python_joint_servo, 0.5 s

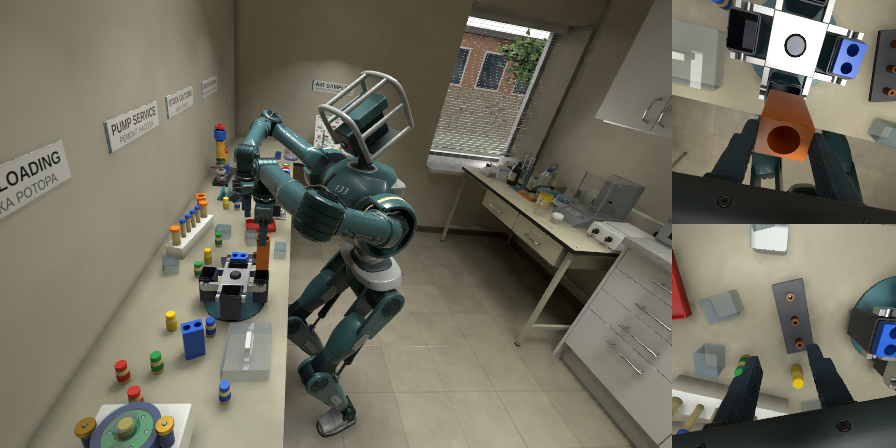R joints 125 52 -116 125 -71 81 66, 355 -198 211, -1 1 -100, -2 100 1, 44. L joints 116 25 -96 114 -66 86 -109, 346 47 249, 0 1 -100, -28 -96 -1, 48. Torso joints 356. Base. Camera 534 849 762, -41 -78 -48, -91 39 14
right.servo_j([2.184, 0.916, -2.024, 2.190, -1.237, 1.407, 1.143])
right.gripper.move(0.044)
left.servo_j([2.021, 0.441, -1.681, 1.994, -1.160, 1.495, -1.910])
left.gripper.move(0.048)
torso.move(0.356)
base.move(0.000, 0.000, 0.000)

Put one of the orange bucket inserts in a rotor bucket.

right.servo_j([2.200, 1.018, -2.002, 2.121, -1.232, 1.508, 0.839])
right.gripper.move(0.052)
left.servo_j([2.002, 0.449, -1.696, 2.015, -1.187, 1.478, -1.900])
left.gripper.move(0.044)
